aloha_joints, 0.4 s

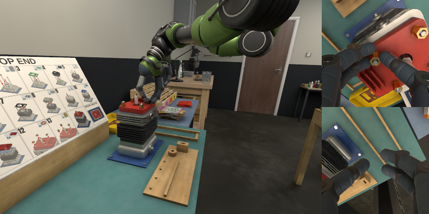R joints 14 9 95 39 -94 108, 538 -266 248, 0 0 -100, -43 -90 0, 15, tips 0 -16 145, 12 15 147, -12 15 146. L joints -44 25 65 -43 -98 -85, 510 -82 210, 0 6 -100, 57 82 5, 8, tips 0 14 146, 12 -9 146, -12 -12 147. Torso joints 844. Base. Camera 252 468 354, 35 -90 -27, -93 -37 4
[-0.769, 0.443, 1.140, -0.742, -1.713, -1.479, 0.06, 0.000, 0.014, 0.146, 0.012, -0.009, 0.146, -0.012, -0.012, 0.147, 0.247, 0.161, 1.666, 0.682, -1.639, 1.886, 0.12, 0.000, -0.016, 0.145, 0.012, 0.015, 0.147, -0.012, 0.015, 0.146, 0.844, 0.000, 0.000, 0.000]

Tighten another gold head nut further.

[-0.769, 0.442, 1.141, -0.743, -1.714, -1.479, 0.00, 0.000, -0.017, 0.128, 0.012, 0.015, 0.134, -0.012, 0.013, 0.134, 0.248, 0.161, 1.667, 0.683, -1.640, 1.886, 0.12, 0.000, -0.016, 0.146, 0.012, 0.015, 0.147, -0.012, 0.015, 0.146, 0.844, 0.000, 0.000, 0.000]
